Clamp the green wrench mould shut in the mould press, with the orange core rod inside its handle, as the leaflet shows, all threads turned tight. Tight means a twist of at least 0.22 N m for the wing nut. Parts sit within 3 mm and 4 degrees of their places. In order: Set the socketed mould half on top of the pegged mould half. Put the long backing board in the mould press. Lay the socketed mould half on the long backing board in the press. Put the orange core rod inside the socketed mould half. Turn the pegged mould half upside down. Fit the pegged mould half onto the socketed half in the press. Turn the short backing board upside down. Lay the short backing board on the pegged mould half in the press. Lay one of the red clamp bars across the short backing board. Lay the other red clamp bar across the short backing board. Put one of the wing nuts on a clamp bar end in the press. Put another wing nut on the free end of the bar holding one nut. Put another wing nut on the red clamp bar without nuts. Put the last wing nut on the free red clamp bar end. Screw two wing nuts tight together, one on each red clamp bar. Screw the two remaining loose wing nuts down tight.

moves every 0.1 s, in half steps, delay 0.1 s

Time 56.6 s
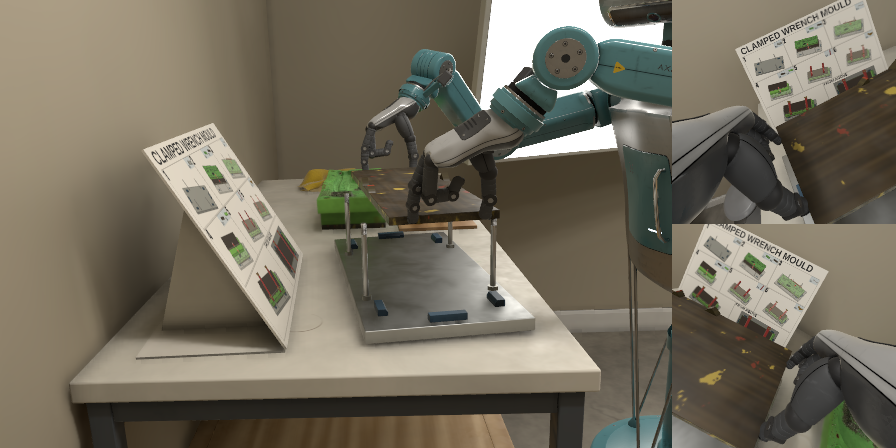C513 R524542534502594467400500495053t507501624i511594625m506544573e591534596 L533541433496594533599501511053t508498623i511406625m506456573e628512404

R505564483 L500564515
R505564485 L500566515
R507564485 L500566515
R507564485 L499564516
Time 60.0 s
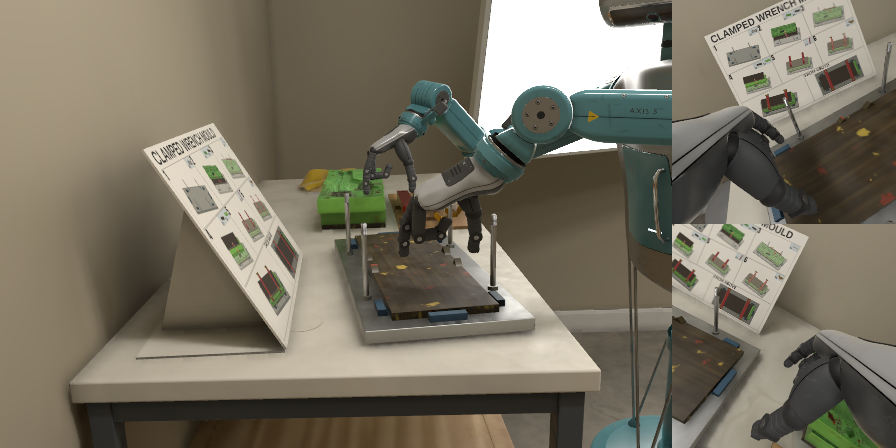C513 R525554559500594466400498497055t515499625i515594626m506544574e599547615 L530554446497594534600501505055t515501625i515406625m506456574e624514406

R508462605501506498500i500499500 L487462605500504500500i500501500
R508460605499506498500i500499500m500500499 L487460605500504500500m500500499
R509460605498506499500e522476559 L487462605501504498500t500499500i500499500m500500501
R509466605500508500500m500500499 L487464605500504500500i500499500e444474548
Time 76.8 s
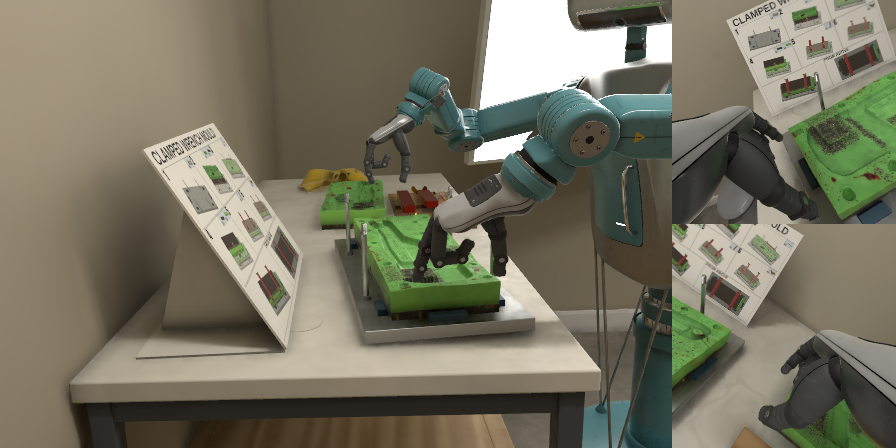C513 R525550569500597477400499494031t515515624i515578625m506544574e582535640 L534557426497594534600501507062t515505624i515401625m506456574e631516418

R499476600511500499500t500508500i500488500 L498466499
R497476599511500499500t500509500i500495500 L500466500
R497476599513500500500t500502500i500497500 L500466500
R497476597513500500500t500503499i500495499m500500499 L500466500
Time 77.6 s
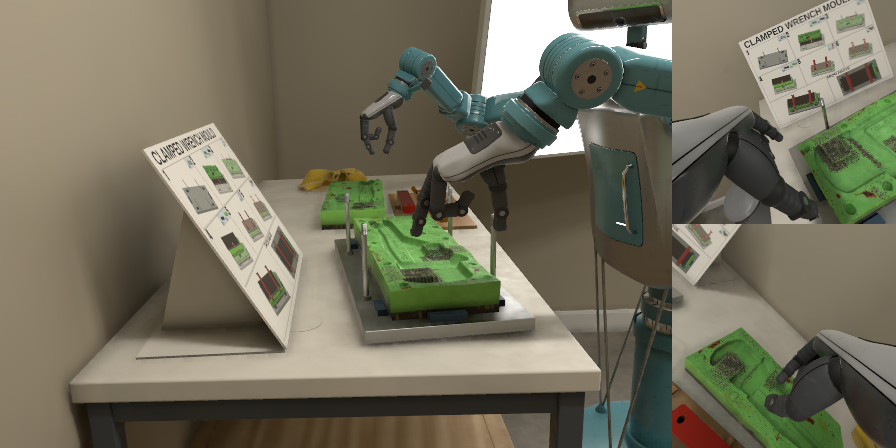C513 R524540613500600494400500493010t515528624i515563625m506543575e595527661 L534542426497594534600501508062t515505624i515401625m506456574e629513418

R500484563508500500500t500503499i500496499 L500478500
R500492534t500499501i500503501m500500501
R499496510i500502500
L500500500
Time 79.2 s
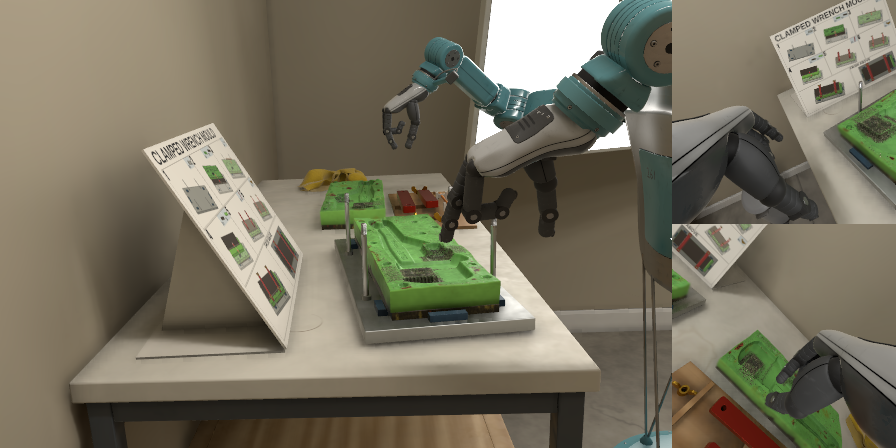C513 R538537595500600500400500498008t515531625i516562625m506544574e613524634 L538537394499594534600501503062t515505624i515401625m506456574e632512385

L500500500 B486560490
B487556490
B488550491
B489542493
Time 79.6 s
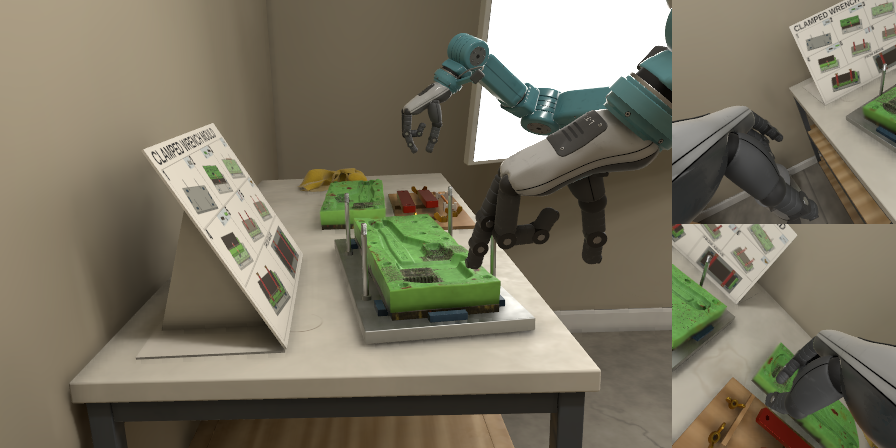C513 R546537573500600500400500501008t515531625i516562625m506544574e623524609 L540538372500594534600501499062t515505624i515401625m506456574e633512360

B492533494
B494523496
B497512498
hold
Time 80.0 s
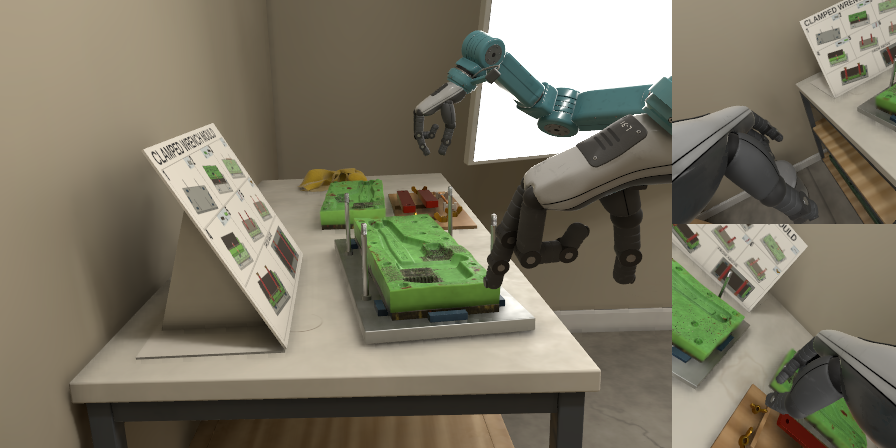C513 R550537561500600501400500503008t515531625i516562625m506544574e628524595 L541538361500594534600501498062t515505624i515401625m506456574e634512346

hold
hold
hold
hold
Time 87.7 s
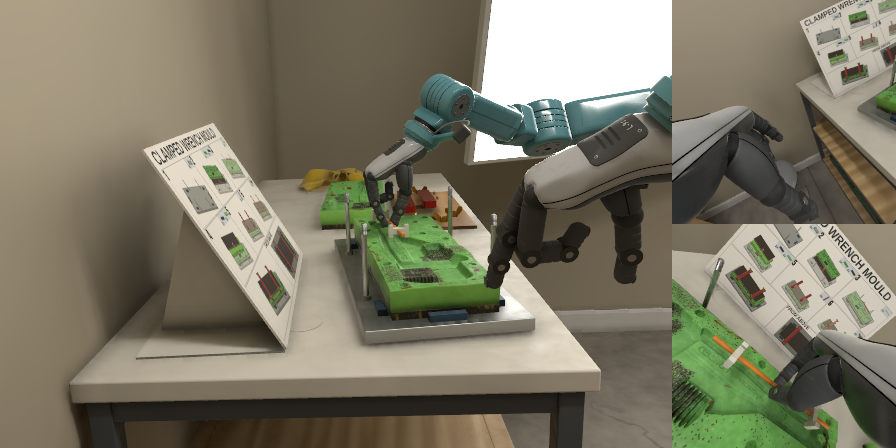C513 R519558495500600500400500494000t516539624i516555626m506545562e599527541 L541537361500594534600501498062t515505624i515401625m506456574e634512345

R504522493
R503520497500502500500
R500518500t502510497i502490496
Rt500503499i500497499
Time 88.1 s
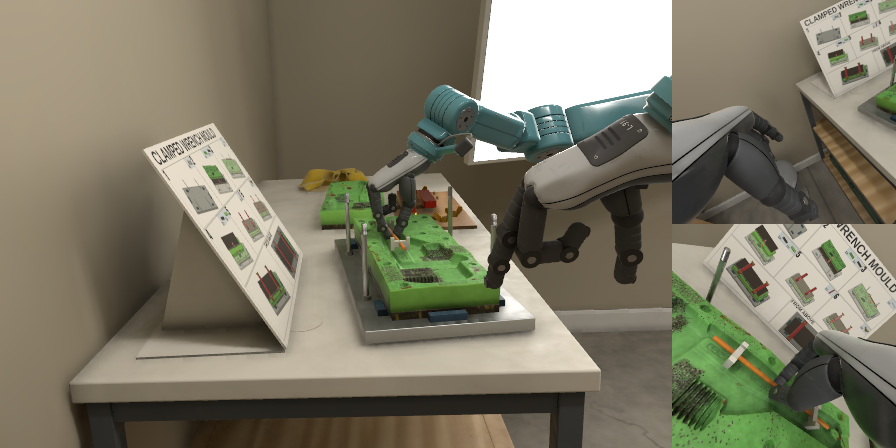C513 R520562493500600500400500498000t516539624i516555626m506545562e600529540 L541537361500594534600501498062t515505624i515401625m506456574e634512345

R500504500t500499500i500501500
Rt500499500i499501500
Rt500498500i500502500
Rt501498500i500502500
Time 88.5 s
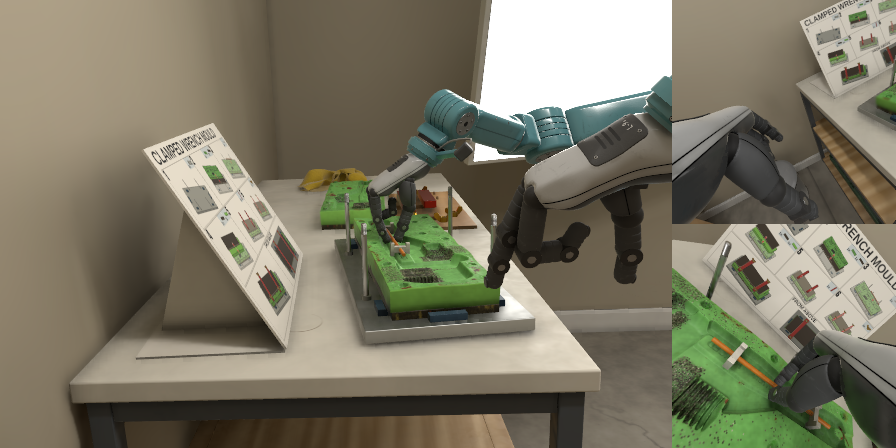C513 R520564493500600500400500498000t515538624i516557626m506545562e600530540 L541537361500594534600501498062t515505624i515401625m506456574e634512345

Rt500495500i499505500m500500502
hold
Rm500499507
Rm500499504
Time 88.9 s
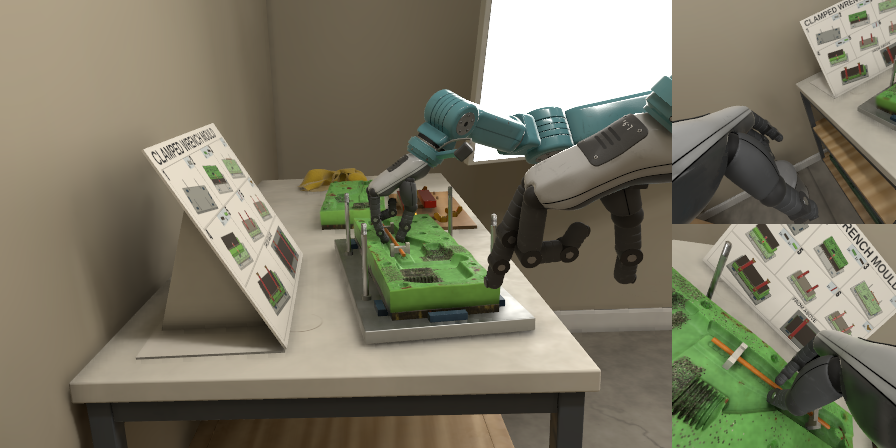C513 R520564493500600500400500498004t515534624i516560626m507545564e600530540 L541537361500594534600501498062t515505624i515401625m506456574e634512345

R500498500t500499500m500499507
R500482500m500500505
R500464500i500502500m500500505e496474501
R500456500i500501500
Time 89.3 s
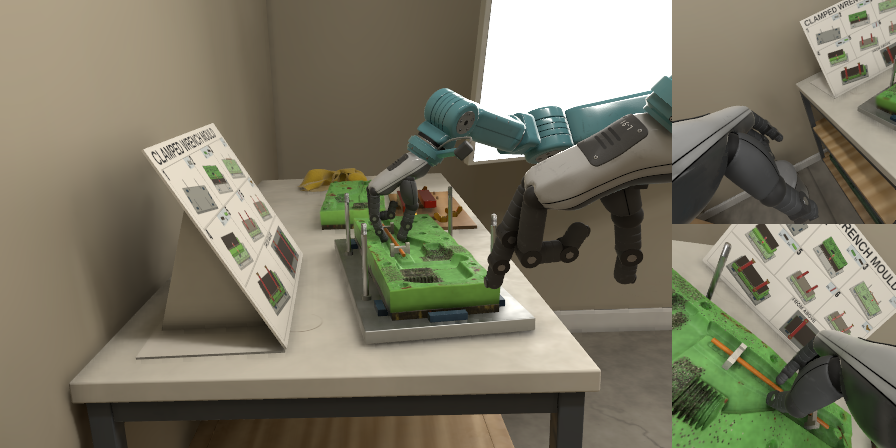C513 R520562493500600500400500498005t515532624i515561626m507543571e600530540 L541537361500594534600501498062t515505624i515401625m506456574e634512345

R500458500m500500502
R500474500i500499500
hold
hold
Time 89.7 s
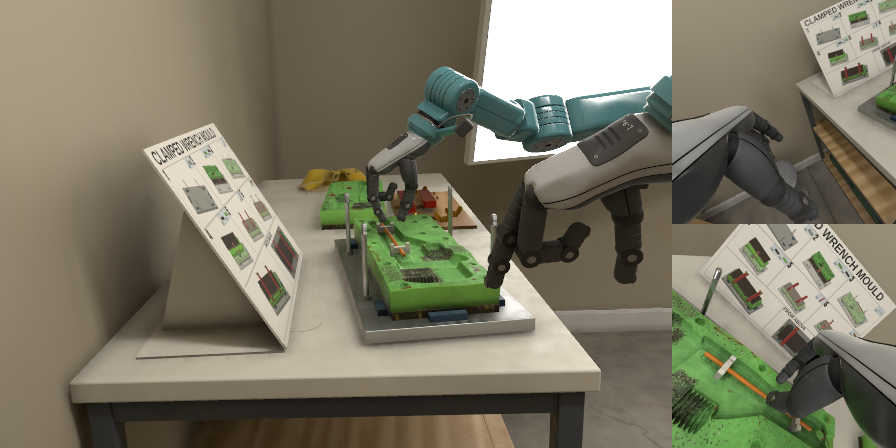C513 R520554493500600500400500498006t515532624i515562626m507544574e599524540 L541537361500594534600501498062t515505624i515401625m506456574e634512345

hold
R503486505t500495500i500505500 L502486507t500495500i500505500
R506472514498500499500t500489500i500511500 L504474522
R518472543495500496500t500484500i500516500 L510480555501500498500
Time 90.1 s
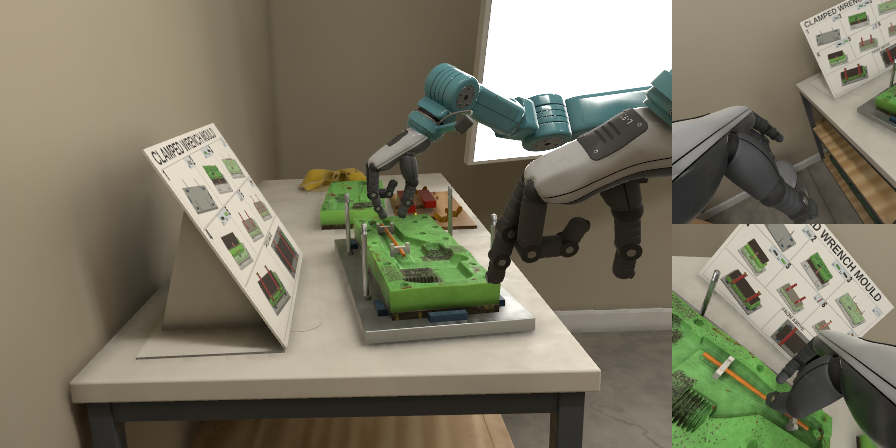C513 R520552494500600500400500498009t515530624i516564626m507544574e599524540 L541536362500594534600501498058t515503624i515404626m506456574e634511345

R531484575493502496500t500482500i500518500 L517494587499500496500i501500500
R538490589491502495500t500481500i500518500 L521502603500500494500t500498500i501500500m500500499
R538490589492500493500t500483500i500516500 L522502605500500494500t500499500i500501500m500500501
R538488587492500493500e529506582 L521504603502500494500m500500501
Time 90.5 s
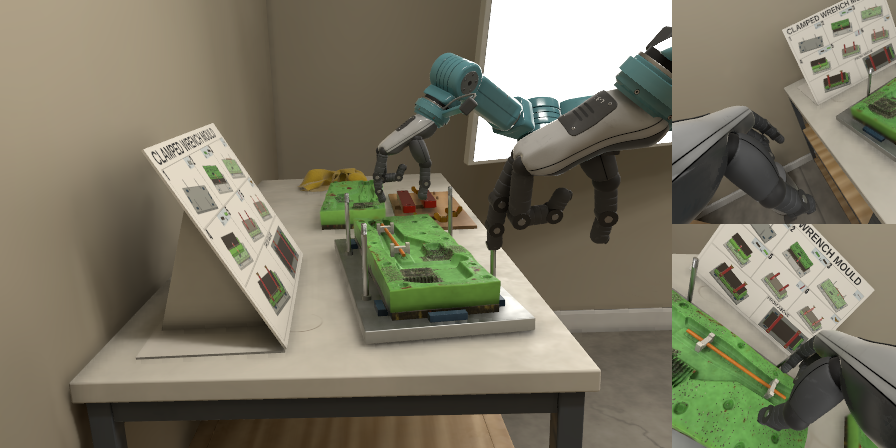C513 R527548509502600494400502498041t515509625i515585626m507544574e602526554 L545534381503594533600497498054t515499624i515406626m506456574e634511345

R538490587492502493500 L521504603501500496500
R538488589492502493500 L522502605501500496500e475488513
R538488589492502493500 L523502603502498494500m500500499
R538490587492502493500 L521502603500498494500
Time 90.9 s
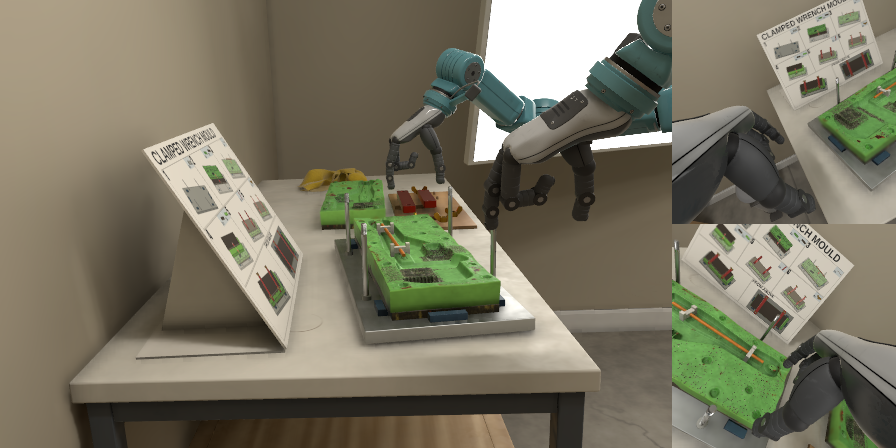C513 R536546528506599488400506499053t515500625i515593626m507544574e609528571 L550535403506594534600494499053t515499624i515407626m506456575e630510347

R538490587492500493500 L519504602500500494500
R538490589492500493500 L520502605502500494500
R538488589491502495500 L523502603502500494500e450482541
R538488587491502495500 L521504603501500496500e451480544
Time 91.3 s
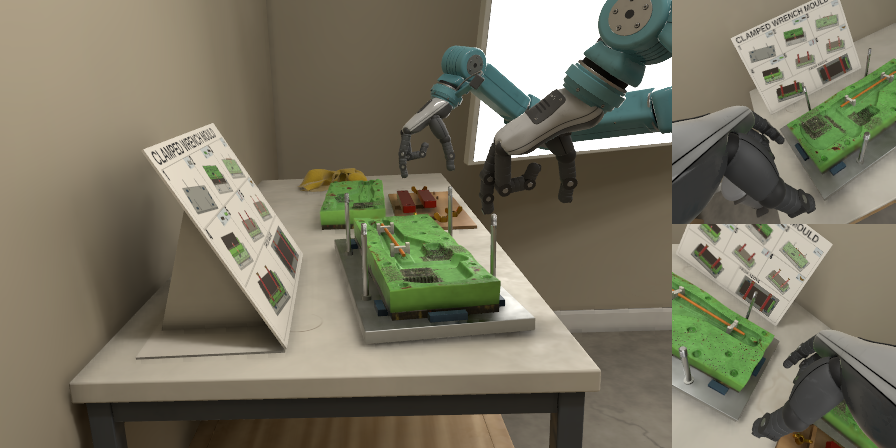C513 R544543547510598481401510499053t515500625i515593626m507544574e618529584 L554535426510594534599490500053t515499624i515407626m506456574e621508353

R538488587491500495500 L521504603499500496500e446482553
R538490587492500493500 L521504603500500494500e447482557
R536490588494502494500 L521502603
R538488589494502494500 L521502603501500496500
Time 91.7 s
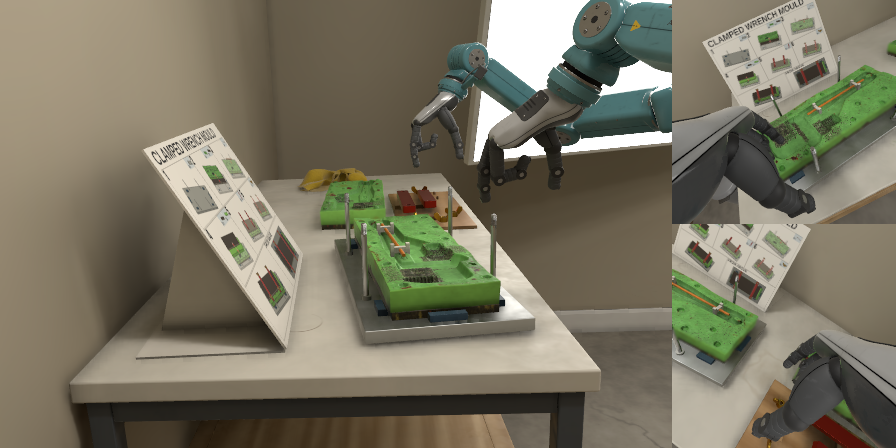C513 R552541565514596475401514499053t515500625i515593626m507544574e629528593 L559536448513593534599486500053t515499624i515407626m506456574e609503364

R538490587491502495500 L521504603502500494500
R538490587491502495500 L519504602500498494500
R537490585492502493500 L519502600499498496500e463480585
R532490573493500496500 L517502587501500496500
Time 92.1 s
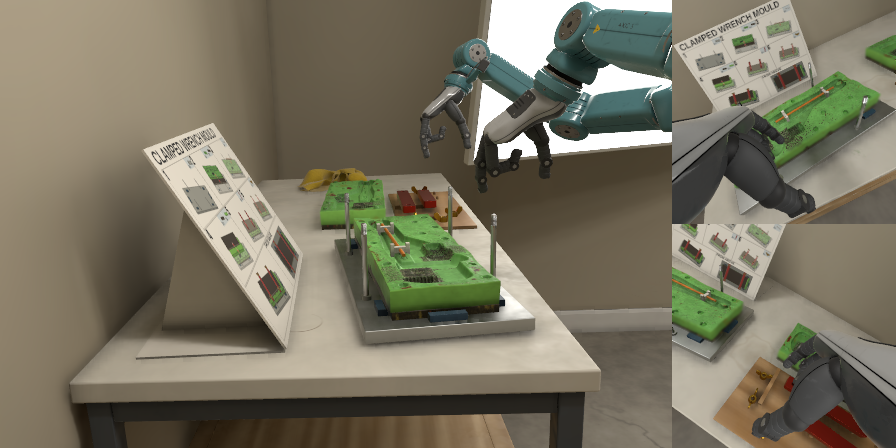C513 R561538584517594469402518500053t515500625i515593626m507544574e638526599 L564537470517593534598482501053t515499624i515407626m506456574e599501381

R525492556495500496500 L514502565
R514496529 L508502536
R503498509
hold
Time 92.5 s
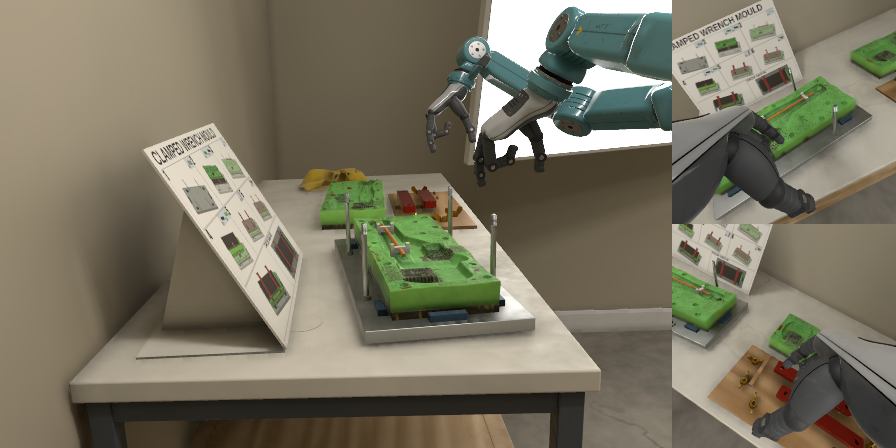C513 R565537594519592465402520499053t515500625i515593626m507544574e641524601 L566537482518592534598481500053t515499624i515407626m506456574e595498393

hold
hold
hold
B502498500
B508492499
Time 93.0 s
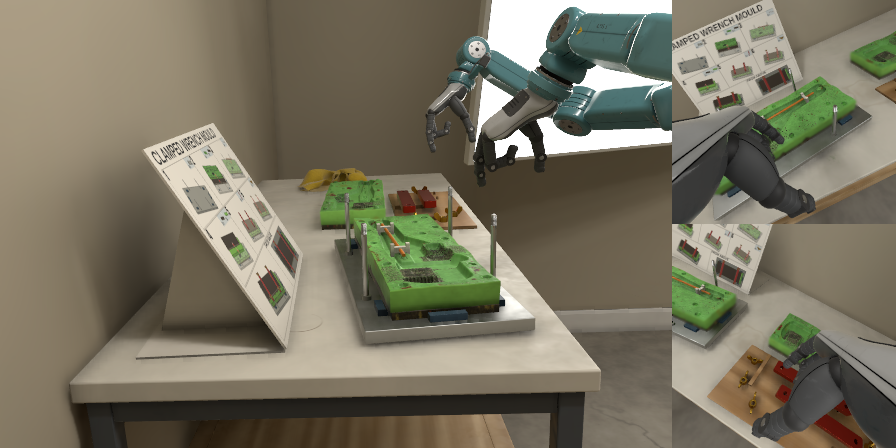C513 R565537594519592466402520499053t515500625i515593626m507544574e641524601 L566537482518592534598481500053t515499624i515407626m506456574e595498393

B516485497
B525478495
B533471493
B538466493
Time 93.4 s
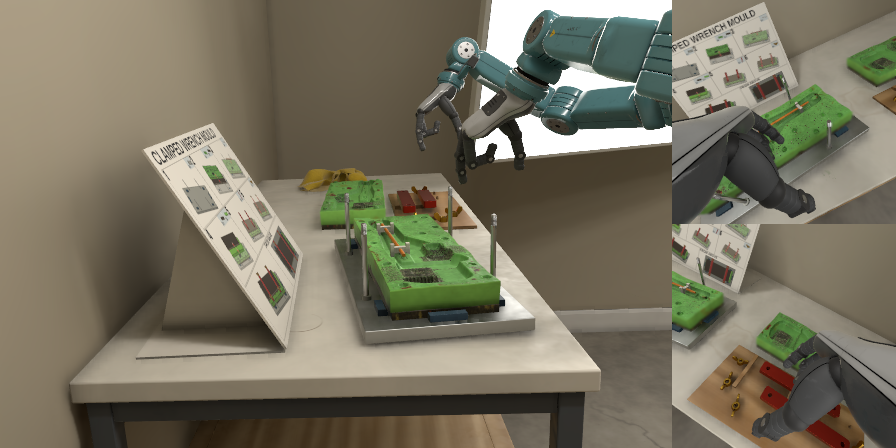C513 R559537603518592466402520501053t515500625i515593626m507544574e636524608 L559537491518592534598481499053t515499624i515407626m506456574e588498401

B543462492
B546459491
B547457491
B547457491
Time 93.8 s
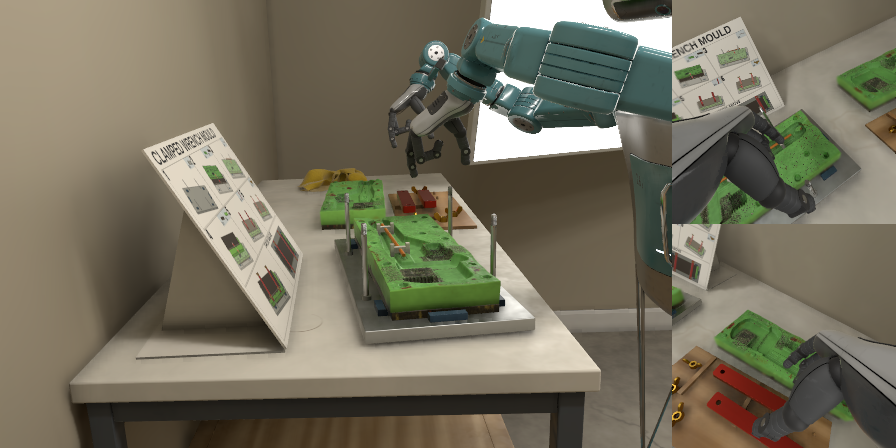C513 R544537626517592465402520503053t515500625i515593626m507544574e622524628 L541537514519592534598481497053t515499624i515407626m506456574e569498422

B546459491
B543462492
B538466493
B532471494
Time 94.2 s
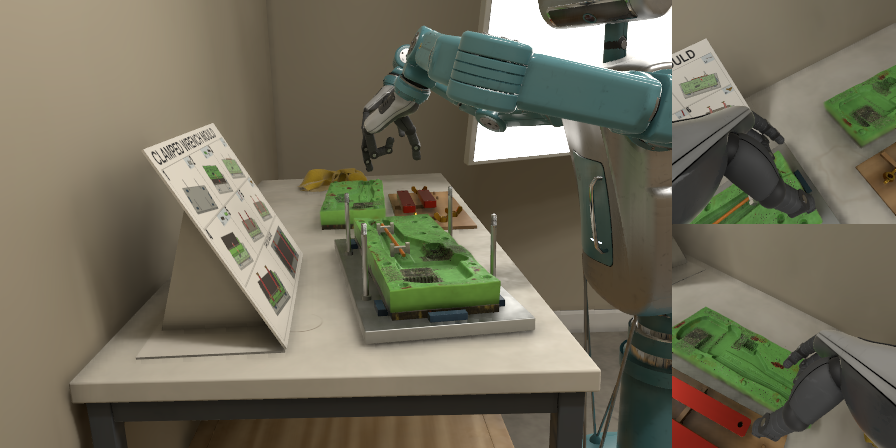C513 R529537650517592465402520506053t515500625i515593626m507544574e607524650 L523537538520592533598481494053t515499624i515407626m506456574e548498445

B525477495
B517484496
B509492498
hold
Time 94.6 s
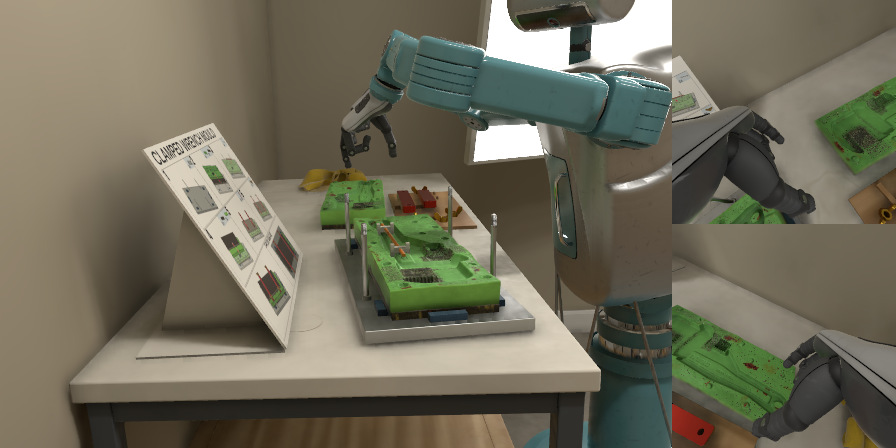C513 R523537662516592464402520507053t515500625i515593626m507544574e599524663 L515537551521592533598481493053t515499624i515407626m506456574e537498459

hold
hold
hold
hold
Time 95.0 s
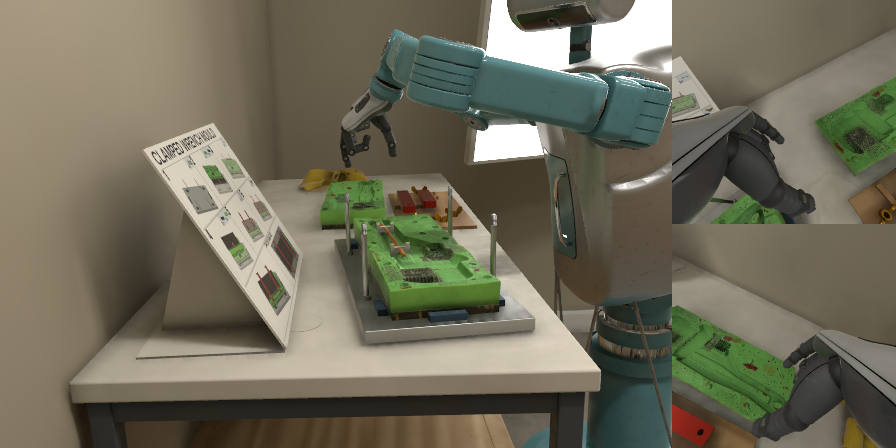C513 R523537662516592464402520507053t515500625i515593626m507544574e599524663 L515537550521592533598481493053t515499624i515407626m506456574e536498460

hold
R506516514 L508516515
R513534531 L515534532
R521548548 L521548548
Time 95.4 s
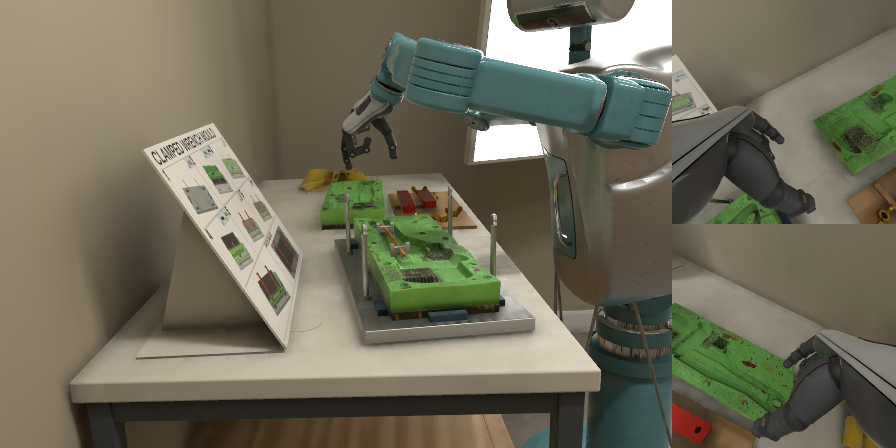C513 R524539664516592464402520507053t515500625i515593626m507544574e599524664 L516540552521592533598481493053t515499624i515407626m506456574e536499461

R524556558 L525556556
R525562560 L528562559
R526560558 L526560558
R523550549 L522552551e497520551
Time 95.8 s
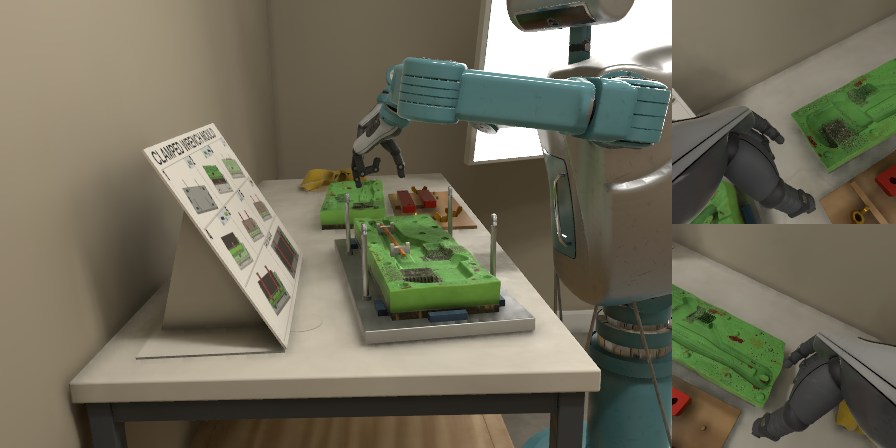C513 R529552676516592464402520507053t515500625i515593626m507544574e605527665 L521552564521592533598481493053t515499624i515407626m506456574e534504471

R517538539 L517540539e500514542
R510522522 L511520520
L505508506
hold
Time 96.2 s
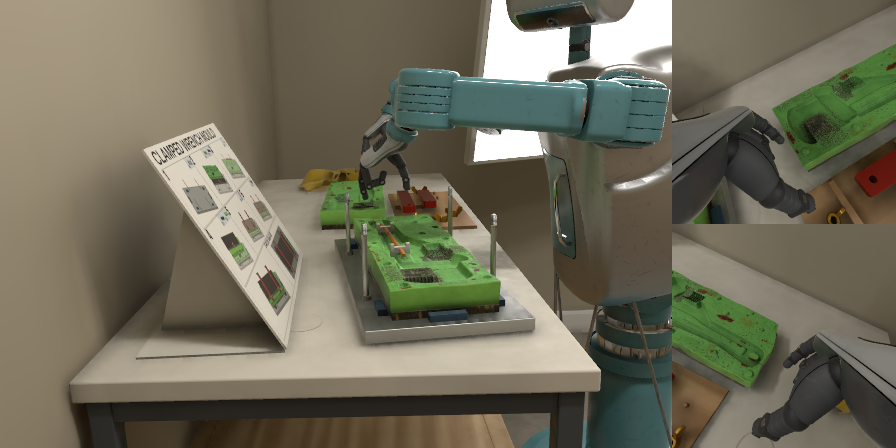C513 R532559683516592464402520507053t515500625i515593626m507544574e607528666 L524559571521592533598481493053t515499624i515407626m506456574e533508480

hold
R500522479 L502524492500498500500
R502546459502498501500 L504548487
R503560463 L504558493
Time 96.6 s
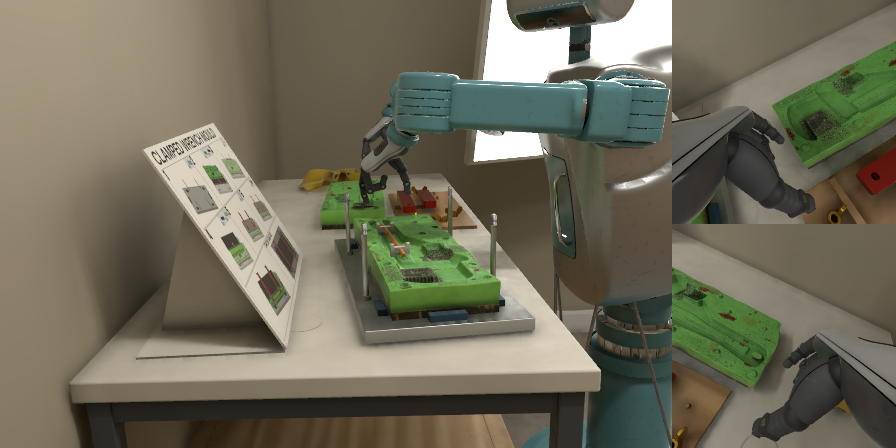C513 R532562680516592465402520507053t515500625i515593626m507544574e609529666 L525563570520592533598481493053t515499624i515407626m506456574e533509480

R501558482 L501554502
R500538487 L501534511
R498514485 L500512515
R500500481 L502500520e502494521
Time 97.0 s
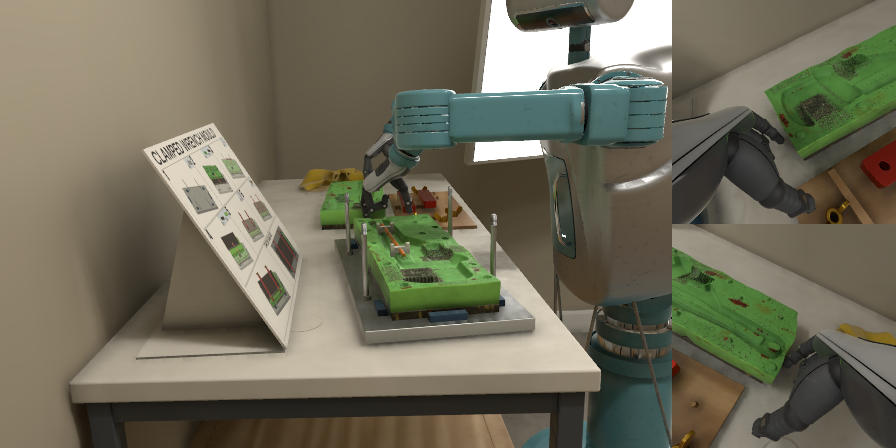C513 R532572675516592465402520506053t515500625i515593626m507544574e614532666 L525572571520592533598481494053t515499624i515407626m506456574e533515480

R499500477 L503498524
R498500479 L502498521
R498502479i502500500 L502498520
R496502478i504500500 L502500520i502500500
